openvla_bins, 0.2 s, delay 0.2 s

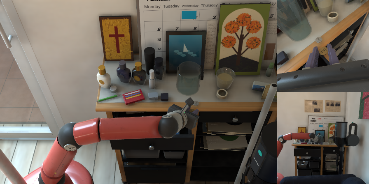R 216 74 1330, 52 -20 83, 82 40 -41, 26. Camera 1969, -6 -63 -77

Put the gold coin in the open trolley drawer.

103 139 148 114 111 119 50
